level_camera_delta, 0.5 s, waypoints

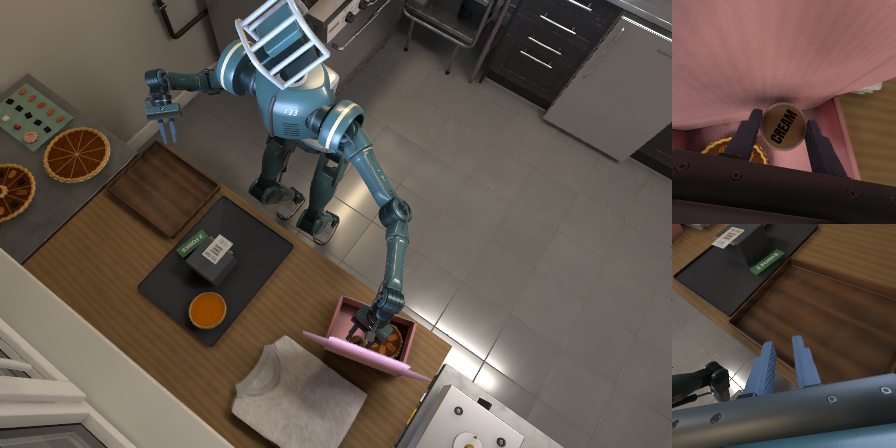R -543 1350 877, 14 61 -78, -98 1 -18, 20. L 113 1364 176, -39 81 -44, -74 0 67, 49. Base. Camera 1492, 3 92 38, 100 -4 0

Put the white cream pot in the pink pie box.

L503576499500500500498 B500500500
